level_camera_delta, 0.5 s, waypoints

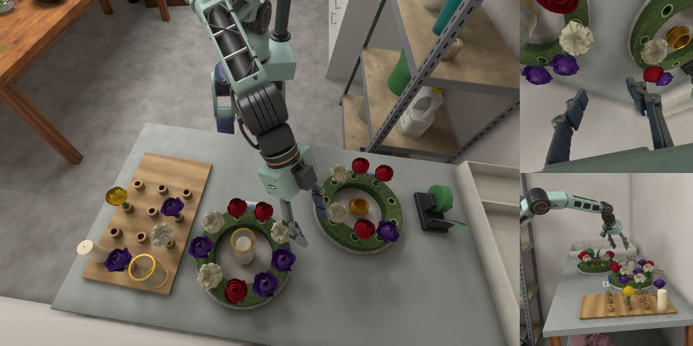R 135 527 198, 42 82 -39, 68 0 74, 72. Base. Camera 716, 4 85 53, 100 -4 0

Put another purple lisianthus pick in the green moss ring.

R306493481492520492500 B500500500
